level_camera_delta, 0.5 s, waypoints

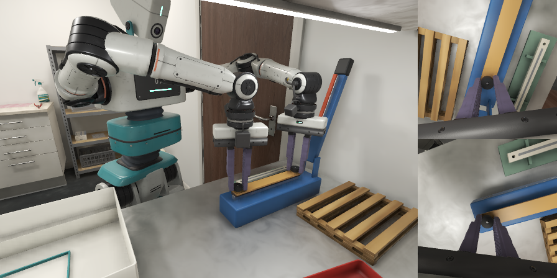R 75 294 498, 0 100 0, 100 0 6, 25. L 272 295 604, 0 100 0, -80 0 59, 26. Base. Camera 398, 0 31 95, 100 1 0

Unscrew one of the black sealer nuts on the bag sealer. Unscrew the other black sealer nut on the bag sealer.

R500501500499442500511 L500499500500442500515 B500500500
